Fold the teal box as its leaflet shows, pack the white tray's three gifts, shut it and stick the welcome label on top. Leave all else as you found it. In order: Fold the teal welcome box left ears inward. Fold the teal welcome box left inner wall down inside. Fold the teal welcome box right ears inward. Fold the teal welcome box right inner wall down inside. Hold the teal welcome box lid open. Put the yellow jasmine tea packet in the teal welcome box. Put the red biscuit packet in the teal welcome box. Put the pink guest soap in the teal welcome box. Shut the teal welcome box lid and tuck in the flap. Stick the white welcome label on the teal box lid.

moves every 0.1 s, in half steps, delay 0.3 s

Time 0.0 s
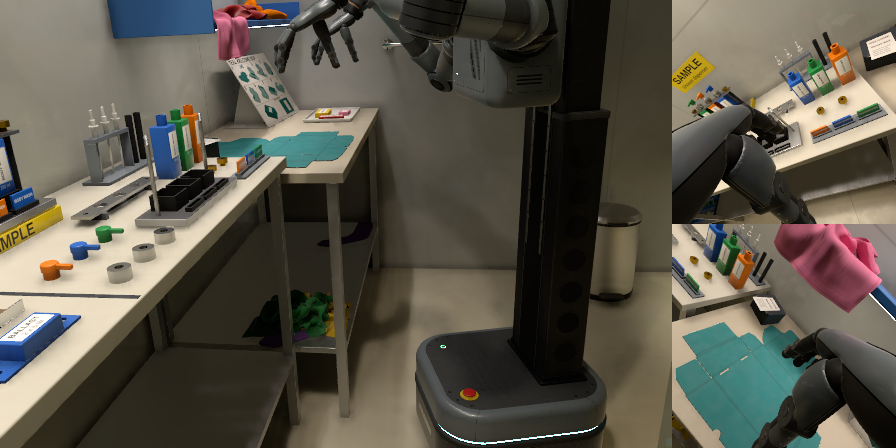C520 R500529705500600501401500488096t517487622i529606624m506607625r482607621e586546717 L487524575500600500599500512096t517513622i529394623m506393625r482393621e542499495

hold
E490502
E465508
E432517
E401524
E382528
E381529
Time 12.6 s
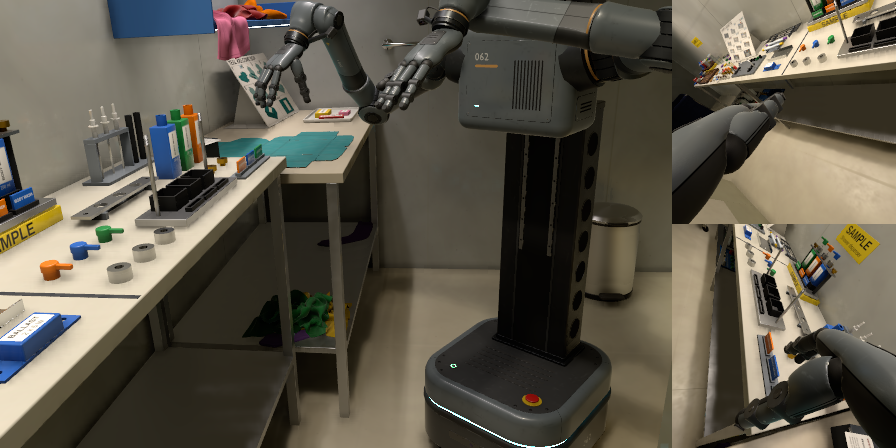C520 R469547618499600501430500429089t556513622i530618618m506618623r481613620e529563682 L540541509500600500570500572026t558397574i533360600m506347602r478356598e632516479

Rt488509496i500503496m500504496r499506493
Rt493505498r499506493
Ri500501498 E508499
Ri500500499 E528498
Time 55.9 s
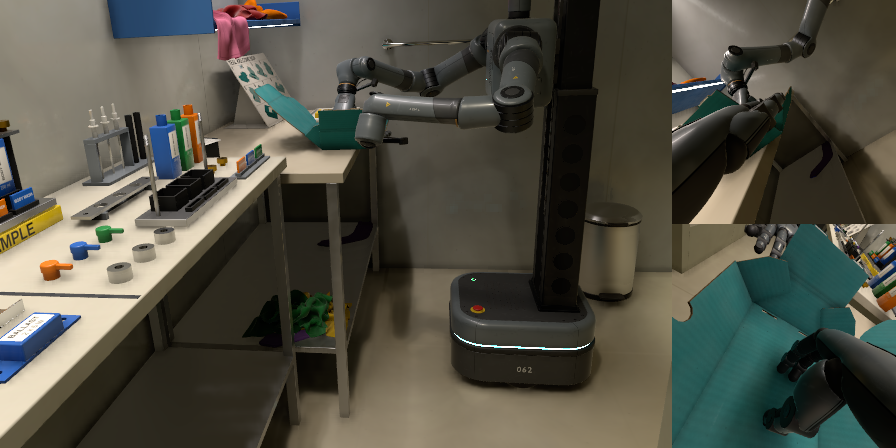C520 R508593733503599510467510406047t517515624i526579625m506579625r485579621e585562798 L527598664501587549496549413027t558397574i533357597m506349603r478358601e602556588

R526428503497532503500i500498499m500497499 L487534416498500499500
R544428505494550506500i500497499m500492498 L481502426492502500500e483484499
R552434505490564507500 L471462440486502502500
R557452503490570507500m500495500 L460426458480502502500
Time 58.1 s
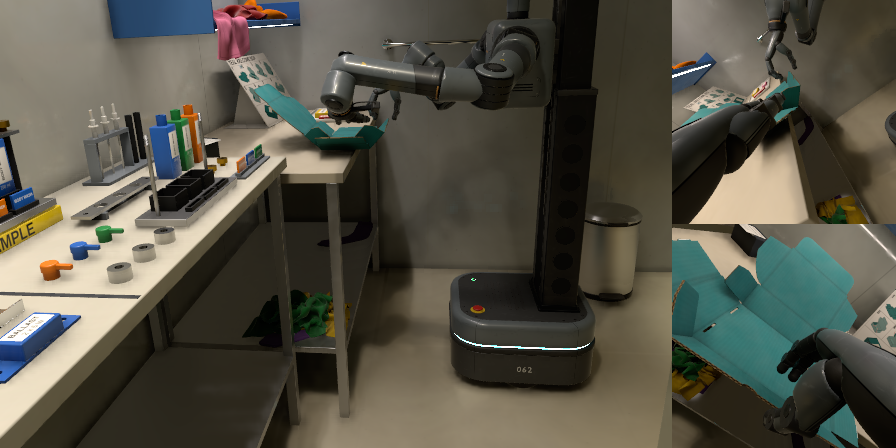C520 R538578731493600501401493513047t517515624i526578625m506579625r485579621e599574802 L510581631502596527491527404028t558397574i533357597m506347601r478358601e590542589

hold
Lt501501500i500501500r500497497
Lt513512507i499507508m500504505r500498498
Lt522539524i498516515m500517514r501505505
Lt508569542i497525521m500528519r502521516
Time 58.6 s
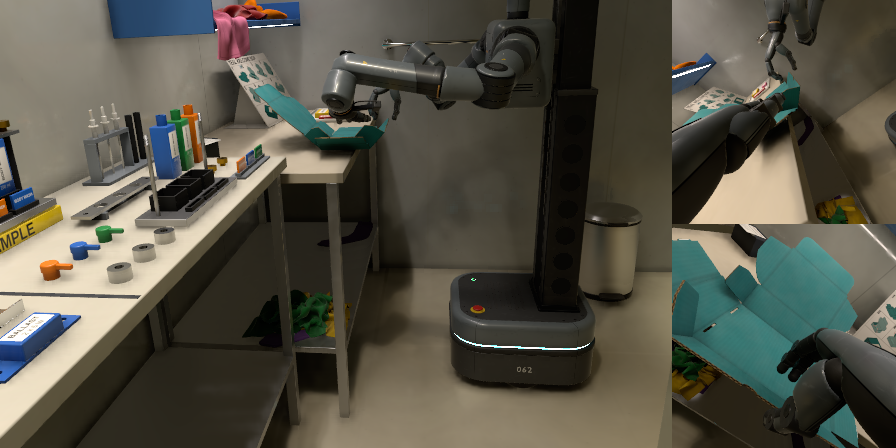C520 R538578731493600501401493513047t517515624i526578625m506579625r485579621e599574802 L510580631502596527491527404028t558397574i533357597m506347601r478358601e590542588

Lt470588544i497525518m500537517r503524517
Lt441582526r502523513
Lt452550508i499513506m500515504r502515507
Lt471525497m500507501r501512504
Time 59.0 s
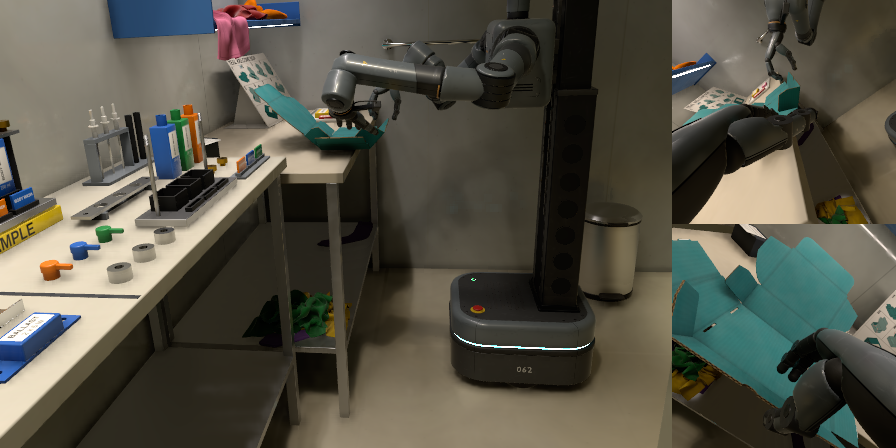C520 R538578731493600501401493513047t517515624i526578625m506579625r485579621e599574802 L510580631502596527491527404056t577445606i531377615m506369618r480370610e590542588

Lt488509497r501507502
hold
Rt500503500i500497500m500497500r500497500 Lt497492501i499508501m500504500r500504501
R500506500501500504500t500505500i500495500m500495500r500495500 L499500504t499486501i499513501m500509500r501509500
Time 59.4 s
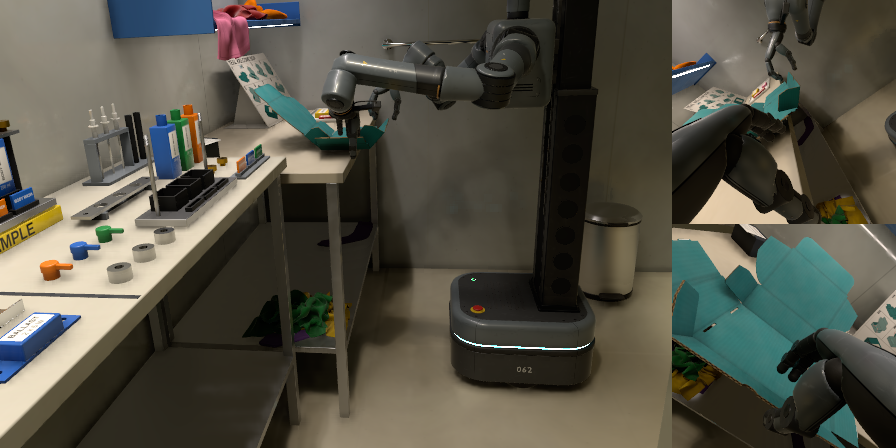C520 R538578731493600501401493513047t517515624i526578625m506579625r485579621e599574802 L510580631502596527491527404096t521510623i529393623m506391625r482391620e590542588

R500516500501500510500m500495500r500495500 L500502508t500483501i499515501m500512500r501513500
R500528500501502516500t500505500i500495500m500495500r500495500 L500504513t500487500i499513500m500512500r501512500
R500536500502502520500t500505500i500495500m500495500r500495500 L501504516498502499500t500494500i499506500m500512500r501512500
R500536500503502522500t500505500i500495500m500495500r500495500 L501504518t500495500i499505500m500512500r501511500
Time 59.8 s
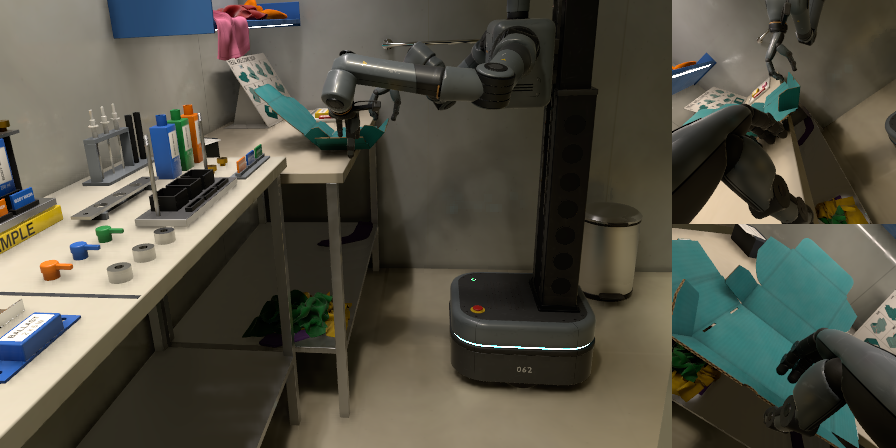C520 R538579731491600502401491513040t517518624i526575625m506575625r485575621e600574802 L510580632502596527491527404083t517501623i528404624m506398624r483399621e590542589

R500532500504500520500t500505500i500495500m500495500r500495500 L500504519t500492500i500503500m500501500r501507500
R500522500502500512500t500505500i500495500m500495500r500495500 L500506519t500482499i499510500m500501500r500504500
R500510500500500506500t500505500i500495500m500495500r500495500 L500506519t500499500i500501500m500501500
Rt500505500i500495500m500495500r500495500 L500506519t500505500i500499500m500505500
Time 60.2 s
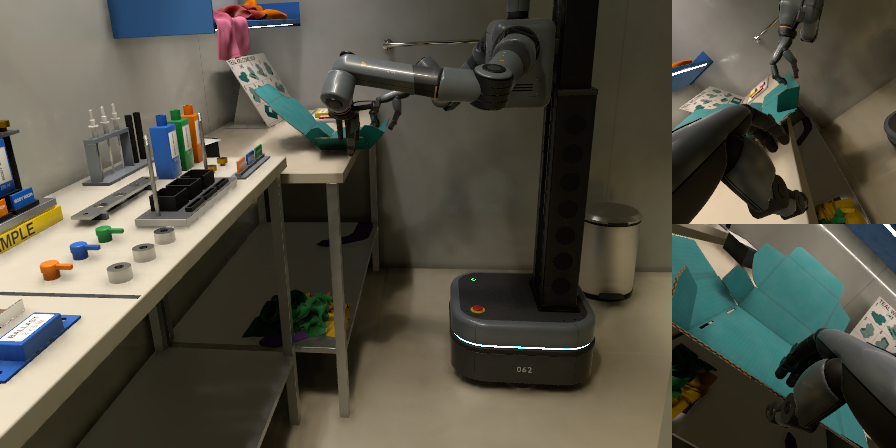C520 R537586731476597503404476513029t517524624i526569625m506569625r485569621e606575805 L510581635503596526491526404061t517491623i527414625m506413624r484414621e589543589

Rt500506500i500495500m500495500r500495500 L500504519i500497500
R500500500t500506500i500495500m500495500r500495500 L501504518498502501500
Rt500506500i500495500m500495500r500495500 L501504518
R500500500499500498500t500506500i500495500m500495500r500494500 L500504519
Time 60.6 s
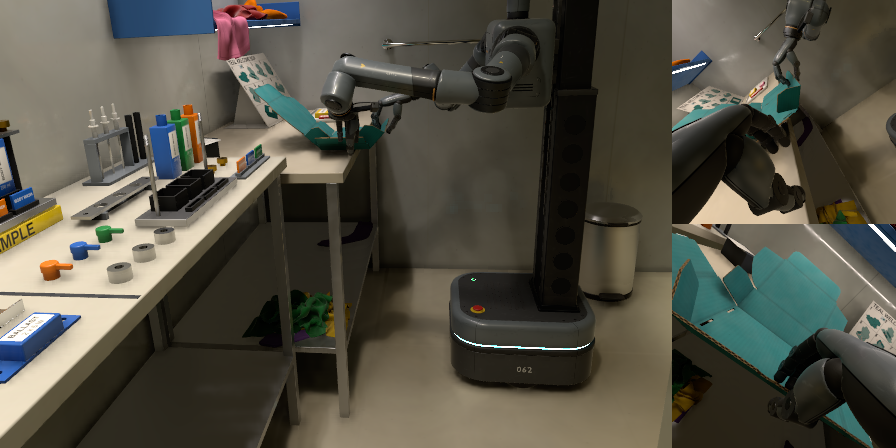C520 R537588731472596504405471513017t517530624i525563625m506563625r486563621e608576807 L510583639503596526491526404055t517487623i527417625m506415625r484416621e589544590

R498498501500500494500t500506500i499495500m500501500r500494500 L500506519
R492496500498502486500t501508497i500496498m500497498r500495500 L500506519
R487494500497502478500t503524489i499488494m500492496r500496498 L500504519
R487496500497502478500t505536480i498480490m500488494r501492497 L498502515
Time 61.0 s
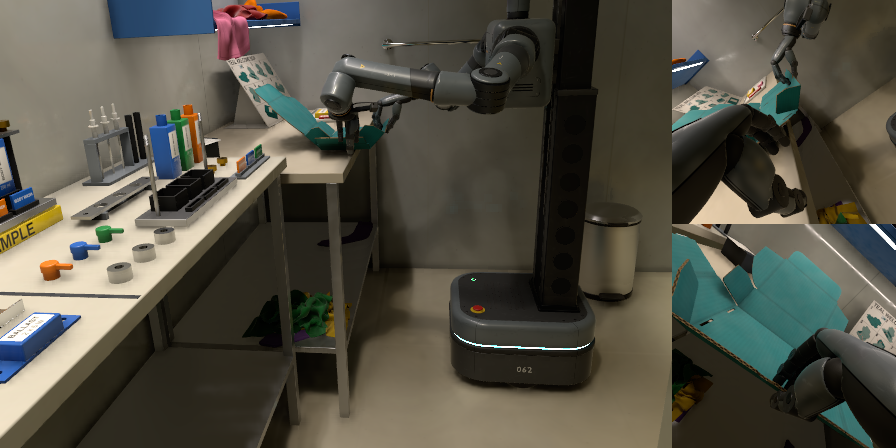C520 R537588731473596504405472513007t517535624i524558625m506559625r487557621e608576807 L510584643503597525490525404057t517490623i527417625m506416625r484416621e588545590

R491496499497500482500t505535479i498478489m500488494r501492496 L499502509
R496498499496500489500t505533481
hold
Rr500494497
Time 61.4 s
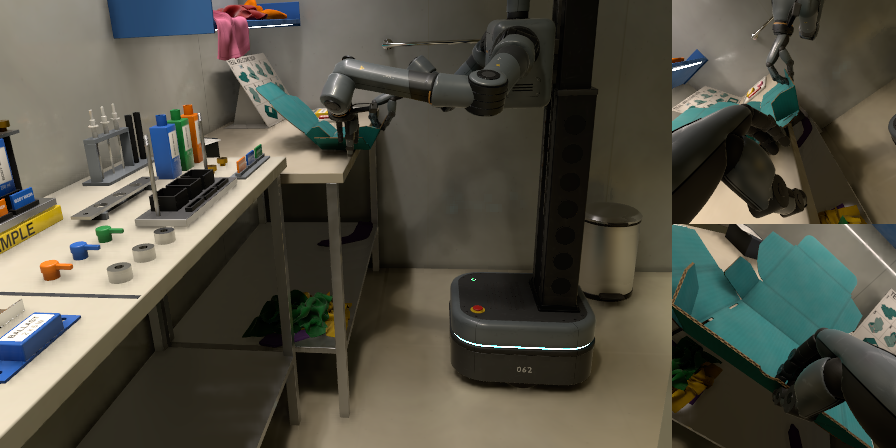C520 R535587731486599502402486515000t517541622i524556624m506557624r487555621e604576803 L510585647503597525490526404057t517490623i527417625m506416625r484416621e587546591

hold
L501502502500502500500
L500504506
L500506513500502500500
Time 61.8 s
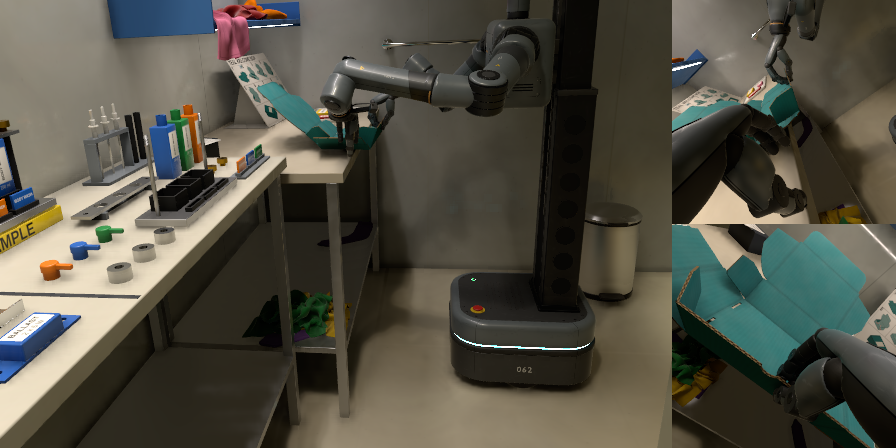C520 R535586731490599501402490514000t517542622i524556624m506556623r487554620e603576802 L510585647503597525490526404057t517490623i527417625m506416625r484416621e587546591

L500506521500504500500
L501504529500506500500
L502490539
R500502500500500500500 L507476550502502499500e490492503
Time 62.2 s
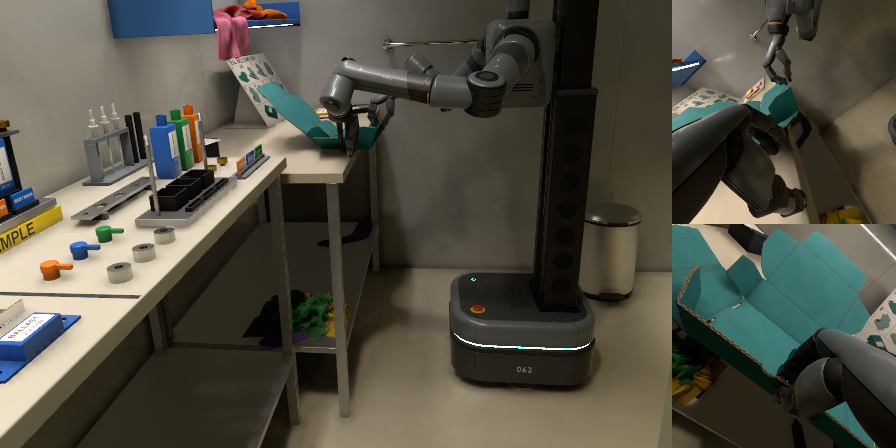C520 R535586731490599501402489514000t517542622i524556624m506556623r487554620e603576802 L510586649503597525488526404057t517490623i527417625m506416625r484416621e587547592

L512464559m500491501
R497500497499500498500 L514458565m500489501
R495500497498500492500 L515454571498502499500m500489501
R491500499498500488500 L515452575496502499500m500492501
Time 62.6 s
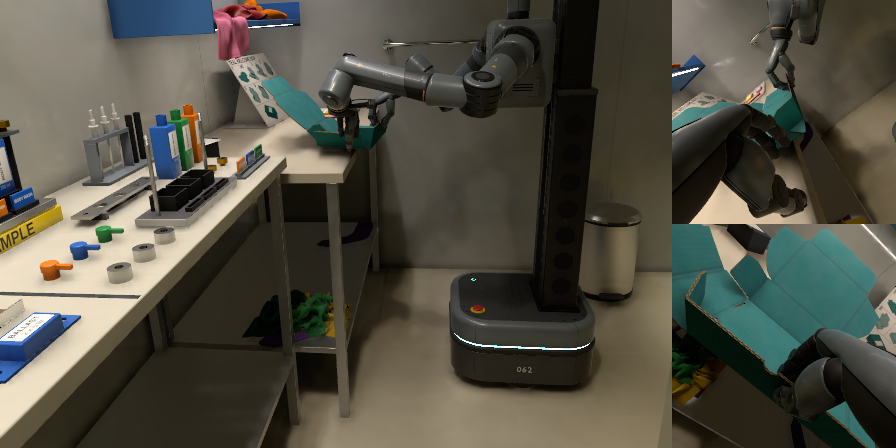C520 R535587731490599502402490515000t517542622i524556624m506555623r487554620e603576803 L511582657504596527486527405053t517490623i527417625m506424623r484416621e584547593

R487500498497502484500 L514456579494500500500
R485500498496502480500 L514466579494500502500
R485500500495502478500 L512478567496500501500m500500501
R485500500495502478500 L508486546m500501500
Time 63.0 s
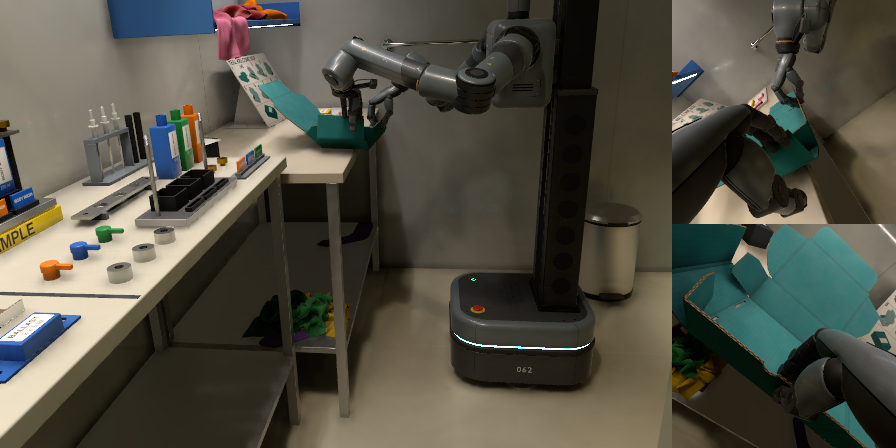C520 R534586731496600501401496515000t517542622i524556624m506555623r487554620e601576801 L514571672504597524486525404059t517490623i527417625m506412625r484416621e581545595

R487500500497502478500 L505492524m500502500
R487500500497500478500 L501498510
R487500500496500480500e478486490 L500502506498500501500m500501500
R489500499497502482500e479480498 L502502512m500501500
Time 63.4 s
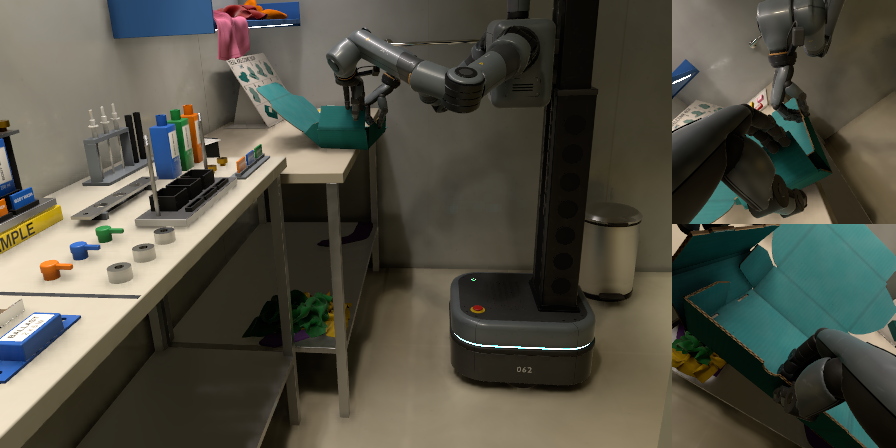C520 R532586731512599498402512517000t517542622i524556624m506555623r487554620e597575797 L516567685503598522486522404058t517490623i527417625m506414625r484416621e576545599

R492500500498502488500t506532482i498478489e482480503 L505504524496502499500
Re490484507 L506508534494502500500m500501500
R498500501499500498500 L508512539492500502500
L508516539490500503500i500498500
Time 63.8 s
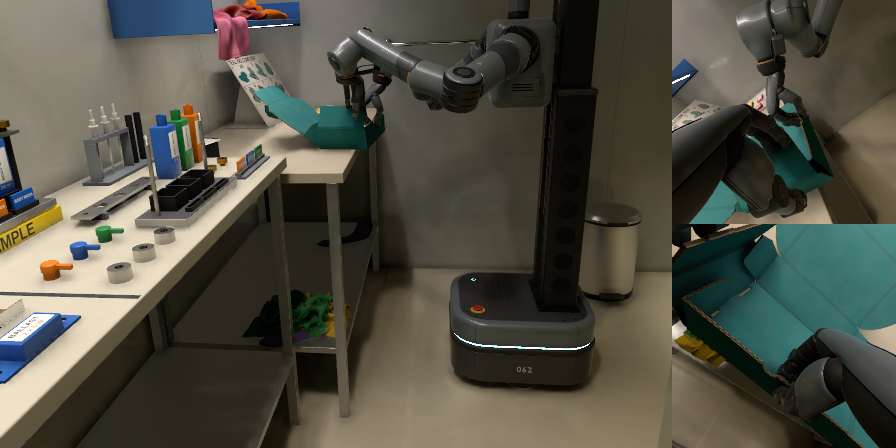C520 R530585731525597495405526518000t517542622i524556624m506556623r487554620e592573795 L516567687503598521486521403057t517490623i527418625m506415625r484416621e575545599

L506518534490500501500
L504520526492500500500
L504522520492500502500
L503520516494500502500e494496506
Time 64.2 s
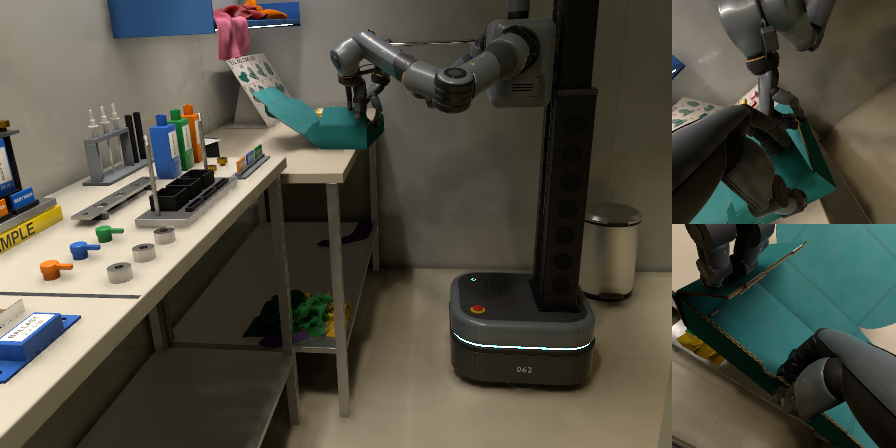C520 R530585731526596495405527518000t517542622i524556624m506556623r487553620e591571796 L518570695502599515485515402057t517490623i527417625m506416625r484416621e571545603

L502514512496500501500i500497500
L502510506496498501500i500496501
L501506504
hold
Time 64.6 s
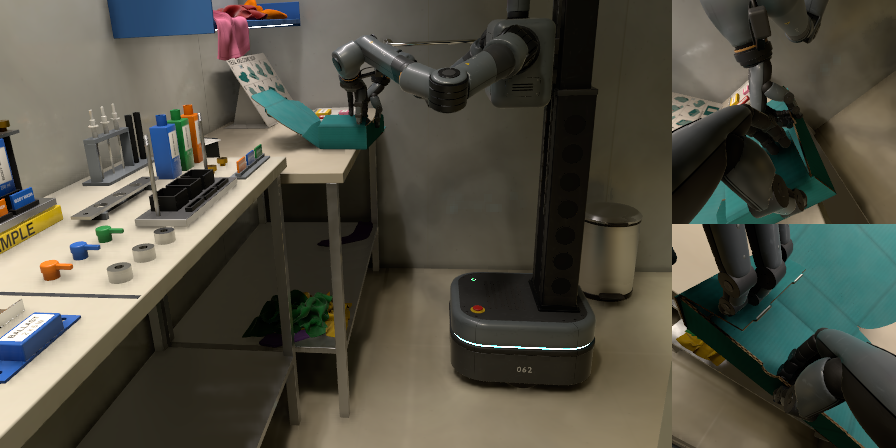C520 R530585731526596495405527518000t517542622i524556624m506556623r487553620e591571796 L519573698502600510485510402056t517490623i527418624m506416625r484416621e568545606

Li500497500
hold
Rt504525488i499483492m500493497r500496499
Rt501509497i500494498m500497499r500499500
Rt500499500i500501500m500501500r500501500
Rt500499500i500501500m500501500 Li500497499
Rt500499500i500502500m500502500r500502500
Rt500499500i500502500m500503500r500503500
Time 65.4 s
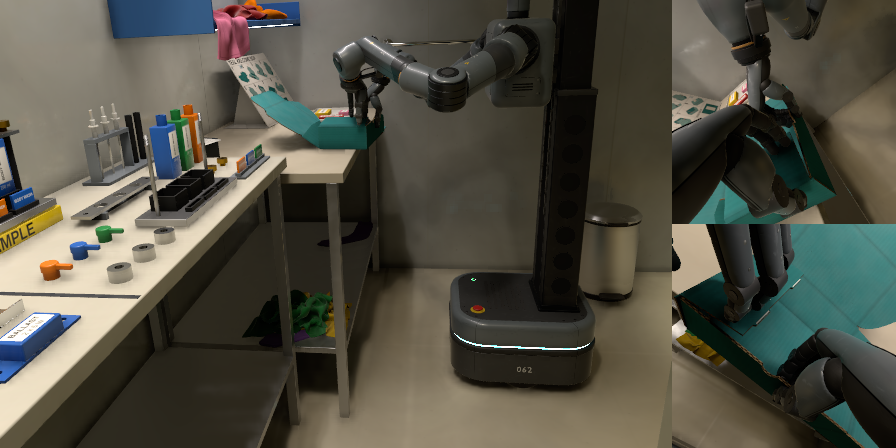C520 R530585731526596495405527518000t517541622i524556624m506556624r487554620e591570796 L519574699501600509485509401057t517490623i527417625m506416625r484416621e568545606

Rt500493500i501506500m500506500r499508500
Rt500485500i501512500m500512500r499513500 Li500499500
Rt500477500i502516501m500516501r498517501
Rt500474499i502518501m500518501r498518501 Li500500501
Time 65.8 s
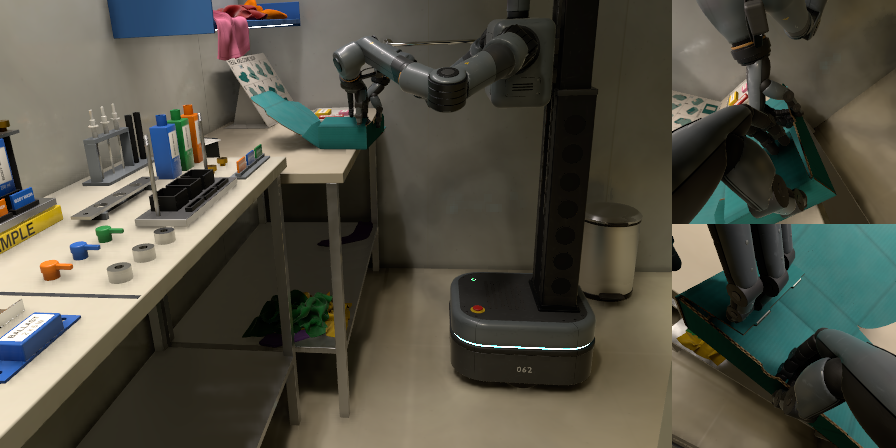C520 R530585731527596495405527518003t517538623i525559624m506558624r487556620e591570796 L519574699501600509485509401058t517490623i527415624m506416625r484416621e568545606

Rt500486500i501512500r499513500 Li500501500
Rt500495500 Li500501500
Rt500502501i500501500 L500502500i500502500
Rr500501500
